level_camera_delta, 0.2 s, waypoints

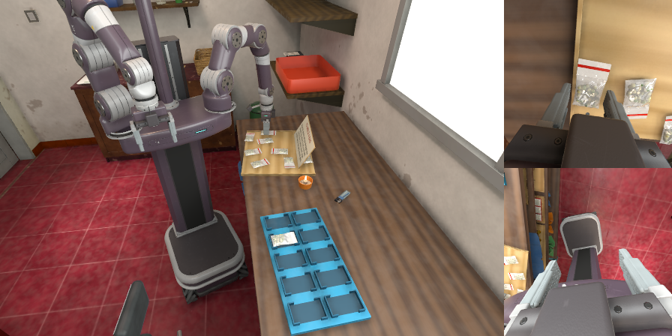R -321 461 750, 0 100 0, -90 0 -44, 94. L 48 749 1306, 0 100 0, -11 0 -99, 54. Base. Camera 785, -3 61 79, 100 4 0

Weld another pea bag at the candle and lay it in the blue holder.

R500500500500500500500 L500509499500500500500
